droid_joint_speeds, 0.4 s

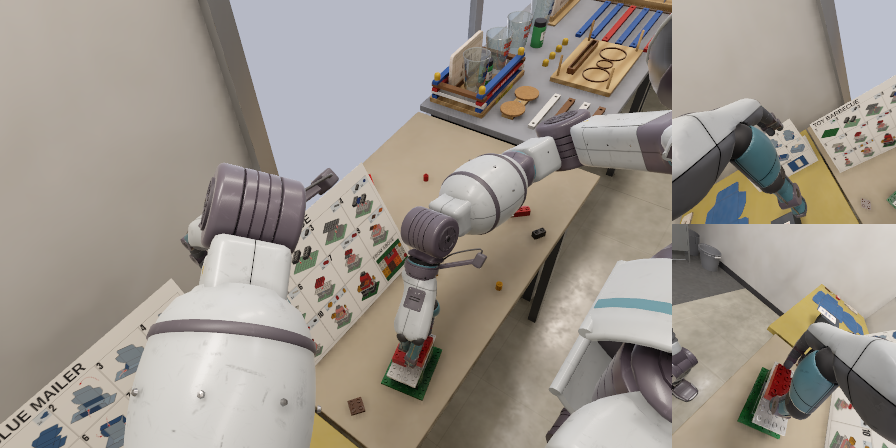R joints 62 33 -76 122 68 -64 -21, 387 99 113, -2 -1 -100, -20 98 0, 37, tips 22 18 153, 21 96 155, 9 56 79. L joints 105 80 -66 134 78 -86 53, 521 329 505, 0 0 -100, -100 0 0, 119, tips 22 14 152, 30 -130 154, 6 -130 154. Torso joints 535. Base. Camera 109 517 1052, 50 -46 -74, -76 -64 -12

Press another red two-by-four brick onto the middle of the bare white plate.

[-0.04, 0.00, -0.02, -0.05, -0.03, 0.04, -0.05, 0.81, 0.000, 0.000, 0.000, 0.000, 0.000, 0.000, 0.000, 0.000, 0.000, 0.00, 0.00, 0.00, 0.00, 0.00, 0.00, 0.00, 0.00, 0.000, 0.000, 0.000, 0.000, 0.000, 0.000, 0.000, 0.000, 0.000, 0.000, 0.000, 0.000, 0.000]
